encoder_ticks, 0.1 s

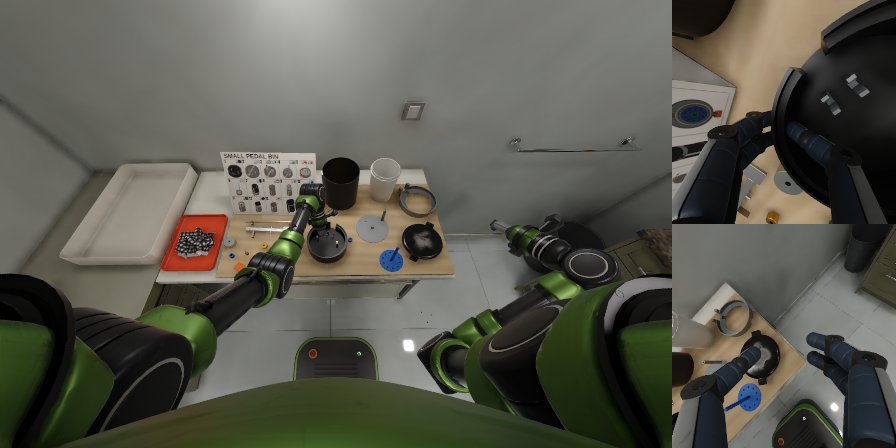R joints 58 2 131 61 -100 92, 425 -501 1182, 56 -26 -79, -63 -75 -20, 50, tips 0 -34 146, 12 33 147, -12 33 147. L joints -14 30 55 13 -103 36, 622 82 902, 28 10 -96, -89 -34 -30, 3, tips 0 10 145, 12 -12 147, -12 -8 146. Torso joints 771. Base. Head 0 58. Camera 104 -2 1762, 53 0 -85, 0 -100 0
2709,2067,3543,2740,906,3095,50,0,-34,146,12,33,147,-12,33,147,1887,2388,2672,2201,876,2457,3,0,10,145,12,-12,147,-12,-8,146,771,0,0,2048,2048,2707

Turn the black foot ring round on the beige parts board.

2709,2066,3543,2741,906,3095,50,0,-34,145,12,33,147,-12,33,147,1867,2412,2632,2153,863,2321,0,0,-7,137,12,5,139,-12,3,141,771,0,0,2048,2048,2707
